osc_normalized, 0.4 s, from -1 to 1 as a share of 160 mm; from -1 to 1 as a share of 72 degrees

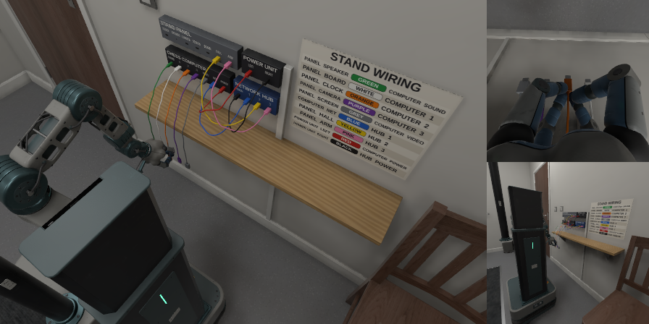R 240 -460 593, 1 -58 -81, 72 -56 41, 9, tips 0 -14 157, 21 0 125, 0 14 160, -13 0 159. Base. Camera -528 68 1693, 35 -50 -80, -82 -57 0

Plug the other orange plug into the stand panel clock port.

[0.006, 0.169, 0.341, -0.073, -0.014, -0.023, 1.00, 0.000, 0.000, 0.000, 0.000, 0.000, 0.000, 0.000, 0.000, 0.000, 0.000, 0.000, 0.000, 0.000, 0.000, 0.000]
